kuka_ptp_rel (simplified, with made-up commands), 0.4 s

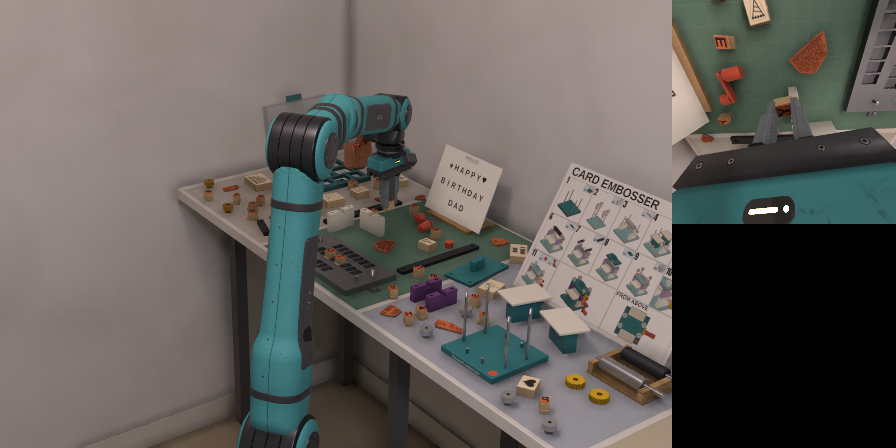R joints -13 9 97 0 74 -66, 722 156 895, 1 0 -100, -98 19 -1, 19. Camera -1311 -1061 1904, 75 51 -41, 56 -83 0

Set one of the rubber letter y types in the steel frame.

PTP_REL {A1 -4.37, A2 -8.65, A3 11.15, A4 0.32, A5 -2.56, A6 10.50}
GRIP(0.0)
